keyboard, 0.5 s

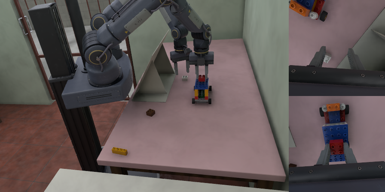R 211 549 1072, 0 100 0, 97 0 -25, 30. L 133 581 1223, 0 100 0, -98 0 -19, 53. Base. Camera 1417, -7 50 86, 99 14 0

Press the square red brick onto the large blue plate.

R> a1 f6 x30
